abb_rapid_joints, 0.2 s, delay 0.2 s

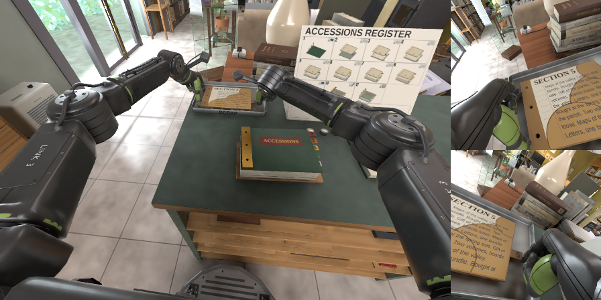R joints 85 10 -88 56 44 -60 71, 720 -51 19, 20 9 -98, 96 -21 18, 0, tips 21 44 80, 16 55 127, 6 44 75, -10 40 66, -20 34 61. L joints 87 21 -89 40 86 -47 35, 744 176 21, 4 -34 -94, -99 -15 1, 56, tips -3 -1 122, 11 -100 124, 6 -44 71, -10 -40 63, -21 -39 57. Torso joints 330. Base. Head 7 49. Camera 102 10 435, 65 8 -75, 12 -99 0
T_ROB_R: MoveAbsJ [85.0,10.2,-87.6,55.5,44.4,-60.1,71.3], vmax, fine, tool0;
T_ROB_R: g_MoveTo 0.0;
T_ROB_R: Set_thumb [21.1,44.1,80.2];
T_ROB_R: Set_index [15.9,55.5,126.6];
T_ROB_R: Set_middle [6.0,43.6,74.6];
T_ROB_R: Set_ring [-10.3,39.9,65.9];
T_ROB_R: Set_little [-20.5,34.3,60.8];
T_ROB_L: MoveAbsJ [87.2,21.2,-88.9,40.0,85.7,-47.0,35.0], vmax, fine, tool0;
T_ROB_L: g_MoveTo 56.1;
T_ROB_L: Set_thumb [-3.4,-1.0,121.5];
T_ROB_L: Set_index [10.7,-100.5,124.1];
T_ROB_L: Set_middle [6.0,-43.8,71.3];
T_ROB_L: Set_ring [-9.6,-39.9,63.2];
T_ROB_L: Set_little [-21.2,-39.4,56.7];
Set_torso [329.9];
Set_base [0.0,0.0,0.0];
Set_head [6.9,48.8];

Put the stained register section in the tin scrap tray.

T_ROB_R: MoveAbsJ [84.9,9.5,-87.4,55.0,44.5,-59.0,70.8], vmax, fine, tool0;
T_ROB_R: Set_thumb [21.0,43.9,79.9];
T_ROB_R: Set_index [17.0,47.8,124.8];
T_ROB_R: Set_middle [5.8,43.1,74.0];
T_ROB_R: Set_ring [-10.1,40.1,66.3];
T_ROB_R: Set_little [-20.2,34.2,60.8];
T_ROB_L: MoveAbsJ [86.5,20.6,-86.9,38.1,88.1,-46.6,29.1], vmax, fine, tool0;
T_ROB_L: g_MoveTo 52.7;
T_ROB_L: Set_thumb [15.0,-1.3,124.5];
T_ROB_L: Set_index [14.8,-94.3,126.0];
T_ROB_L: Set_middle [6.0,-43.7,71.4];
T_ROB_L: Set_ring [-9.6,-40.0,63.1];
T_ROB_L: Set_little [-21.0,-39.4,56.5];
Set_base [0.0,-0.2,0.0];
